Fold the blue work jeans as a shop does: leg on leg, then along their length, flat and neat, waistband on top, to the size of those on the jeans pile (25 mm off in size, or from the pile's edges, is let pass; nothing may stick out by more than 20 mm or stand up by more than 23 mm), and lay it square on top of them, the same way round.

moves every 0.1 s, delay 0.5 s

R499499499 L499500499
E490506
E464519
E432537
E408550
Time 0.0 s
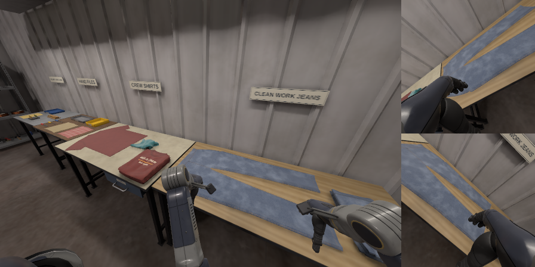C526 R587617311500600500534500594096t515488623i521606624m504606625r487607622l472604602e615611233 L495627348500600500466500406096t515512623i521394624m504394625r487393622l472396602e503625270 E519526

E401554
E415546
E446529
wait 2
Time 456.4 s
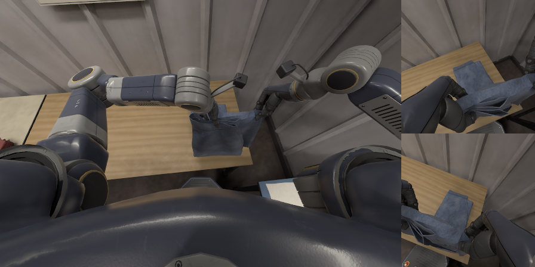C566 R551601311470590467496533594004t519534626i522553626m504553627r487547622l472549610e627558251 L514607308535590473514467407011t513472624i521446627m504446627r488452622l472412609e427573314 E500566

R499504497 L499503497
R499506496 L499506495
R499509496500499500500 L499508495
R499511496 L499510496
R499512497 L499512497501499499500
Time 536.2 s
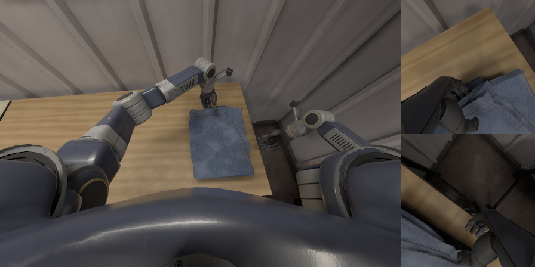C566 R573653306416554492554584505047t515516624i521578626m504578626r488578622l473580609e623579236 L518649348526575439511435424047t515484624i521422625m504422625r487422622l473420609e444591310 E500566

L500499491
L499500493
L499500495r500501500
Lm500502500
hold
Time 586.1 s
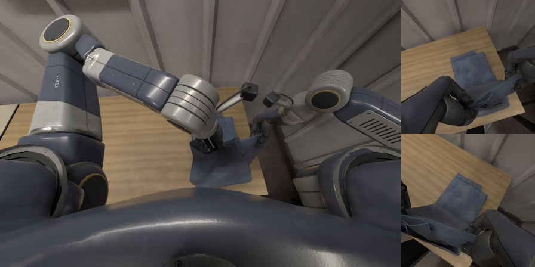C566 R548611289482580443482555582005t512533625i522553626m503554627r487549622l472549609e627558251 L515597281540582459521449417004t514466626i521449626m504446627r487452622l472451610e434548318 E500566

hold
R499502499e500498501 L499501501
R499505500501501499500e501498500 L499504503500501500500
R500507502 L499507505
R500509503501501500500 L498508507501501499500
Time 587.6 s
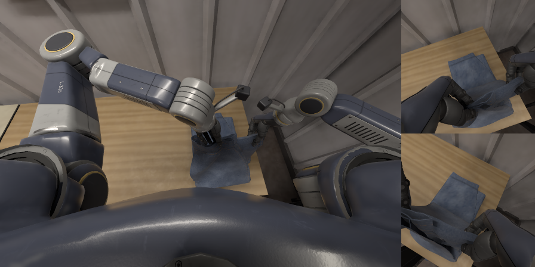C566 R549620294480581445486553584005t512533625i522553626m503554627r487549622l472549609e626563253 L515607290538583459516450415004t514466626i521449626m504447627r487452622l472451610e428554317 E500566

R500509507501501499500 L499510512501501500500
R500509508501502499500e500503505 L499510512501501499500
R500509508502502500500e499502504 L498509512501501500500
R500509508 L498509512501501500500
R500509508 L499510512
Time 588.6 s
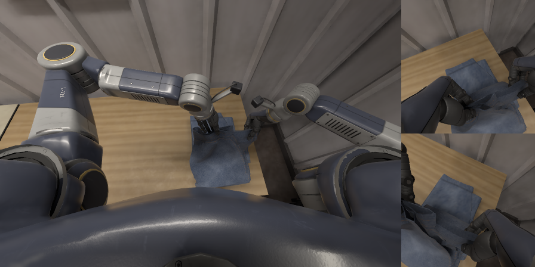C566 R550631304477583449490550586005t512533625i522553626m503554627r487549622l472549609e625568258 L515618305536584459512452413004t514466626i521449626m504447627r487452622l472451610e423560315 E500566

R499508509 L498510511
R499508508 L499510511501501500500
R500509508501500499500 L499510512
R500509509 L499510512
R499508508501501500500 L498509511
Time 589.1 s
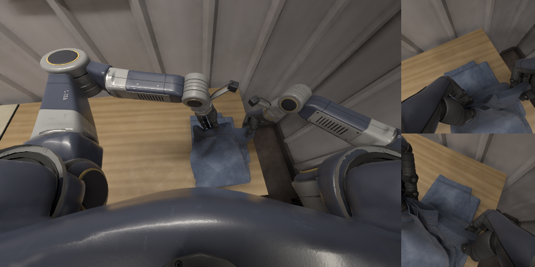C566 R550637310476583450491550586005t512533625i522553626m503554627r487549622l472549609e623572260 L515624312536583458511451413004t514466626i521449626m504447627r487452622l472451610e422562315 E500566

R499507507 L498508509
R500506505 L498506507
R500504503 L499503504
R499501501 L499501502
hold
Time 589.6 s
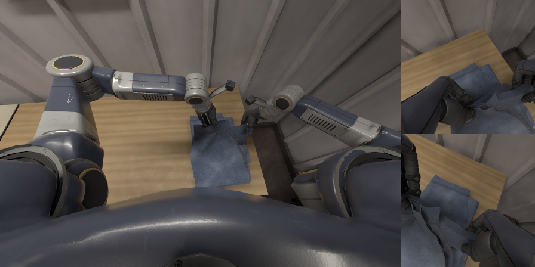C566 R550642316475584451492549587005t512533625i522553626m503554627r487549622l472549609e622575264 L515631319535584458511452413004t514466626i521448626m504447627r487452622l472451610e422566314 E500566

hold
hold
hold
R500501501 L499500502
R500502503501500500500 L499503505499500500500
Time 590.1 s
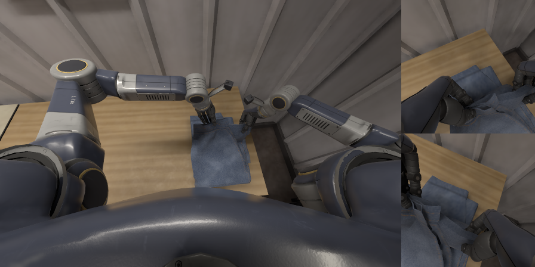C566 R550644318475584451492548587005t512533625i522553626m503554627r487549622l472549609e621576265 L515634322535584458511452413004t515466626i521448626m504447627r487452622l472451610e422567314 E500566

R499503505502500500500 L499505507498500499500e501501500
R499504507503500500500 L498506510498500499500
R499505508503500500500 L498507512498500500500
R499506508503500500500e498501505 L498509513498500500500
R499506509503500500500 L499509513498500500500
R499505510503500500500 L499509513
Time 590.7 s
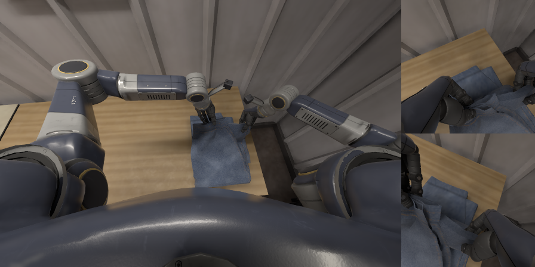C566 R550646320475585453492547588005t512533625i522553626m503554627r487549622l472549609e621577266 L515636325536583456510450414004t514466626i521449626m504447627r487452622l472451610e422568314 E500566

R499505509504500500500 L498509513499500499500
R499505509504500500500 L498508513499500499500
R499505508503500500500 L498507512499500500500
R499504507503500500500 L499507511499500500500
R499503505 L499505509e504501501
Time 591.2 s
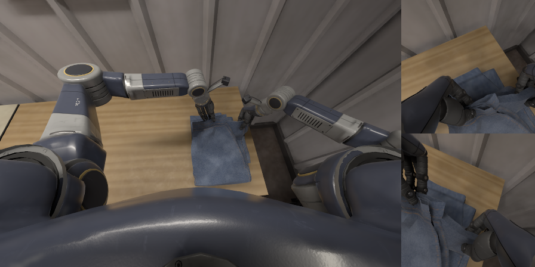C566 R549649325475587457492543590005t512533625i522553626m503554627r487549622l472549609e619579268 L515641332535581453510447416004t514466626i521449626m504447627r487452622l472451610e424571314 E500566

R499502503501500500500 L498503506e503500501
R499500501 L498501502500499500500e502499501
L499499500e501501500
Le501501500
hold
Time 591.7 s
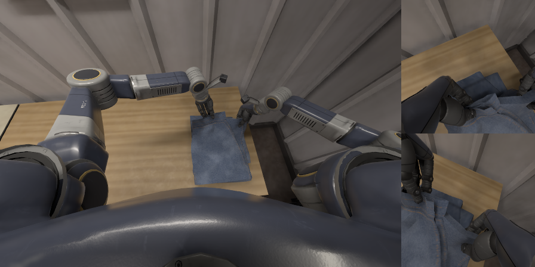C566 R549652330475589461492538592005t512534625i522553626m503554627r487549622l472549609e618581269 L515645338536580451510445417004t514466626i521449626m504447627r487452622l472451610e426574314 E500566

hold
hold
R500498500t504519494i498489496m501495497r500501500l499502501
R499497500t503505498i499503500m500506499r500508500l497509502
R499496500t502487499i499518500m500516499r498527502l498526501
R499496501t502479499i499522499m500519499r500527501l501529499
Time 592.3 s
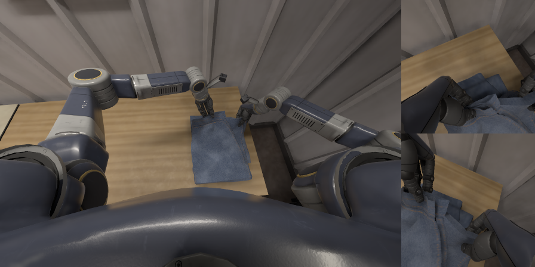C566 R549652331474589462491537592005t513534625i522554626m503554627r487549622l472549609e618581269 L515646339536580452510445417004t514466626i521449626m504447627r487452622l472451610e426574314 E500566

Rt501479500i499519498m501514499r501517499l503521498 L499499499
Rt500489500i500512498m500512499r502507498l502510499
Rt500497500i500505499r501505498l501504499
Rm500504500
hold
hold
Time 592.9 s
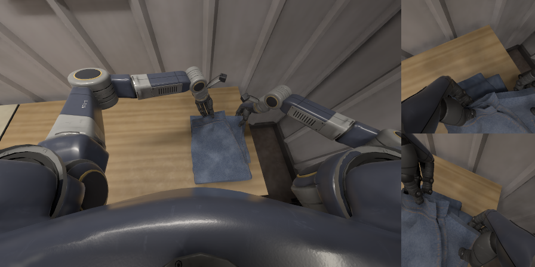C566 R549651332475589462491537592044t515516624i521576626m504574626r487576623l472579610e618581270 L515646339536580452510445417004t514466626i521449626m504447627r487452622l472451610e426574314 E500566

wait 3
R499497501
R500494503
R501492507
R503492512
R504492515
R504492516499500500500
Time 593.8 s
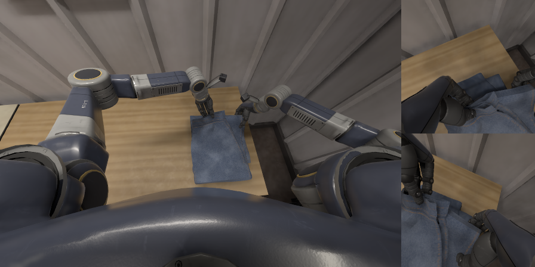C566 R549651331474589462492537592053t515513624i521581625m504581625r488581621l473583609e618581270 L515646339536580452510445417004t514466626i521449626m504447627r487452622l472451610e426574314 E500566

R506493517498500500500e496493514
R507494517498500500500e495493515
R507495517498500500500
R507496517497500500500
R507496517496500500500
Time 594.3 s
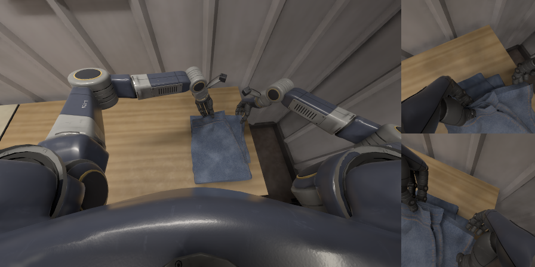C566 R551647338474589461492538592053t515513624i521581625m504581625r488581621l473583609e617579274 L515646339536580452510445417004t514466626i521449626m504447627r487452622l472451610e426574314 E500566

R508496517496500500500
R509497517496500499500
R509498517496501500500
R509499516495502501500
R508500515494503502500
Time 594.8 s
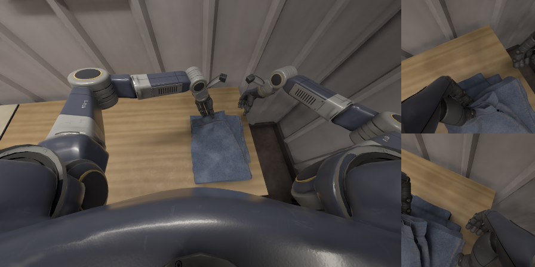C566 R555644348474586456491543590053t515513624i521581625m504581625r488581621l473583609e613576282 L515646339536580452510445417004t514466626i521449626m504447627r487452622l472451610e426574314 E500566

R507500513494505503500e487497517
R507500511494506503500e488498514
R507500509495506503500
R505500507495506503500
R504500506495506503500
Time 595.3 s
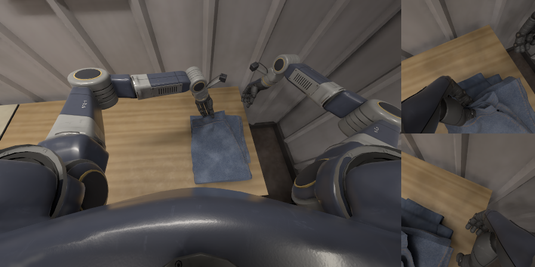C566 R561643358472581448493552585053t515513624i521581625m504581625r488581621l473583609e607576290 L515646339536580452510445417004t514466626i521449626m504447627r487452622l472451610e426574314 E500566

R504500505496505503500
R503499503497504502500
R502499501497503501500
R500499500
hold
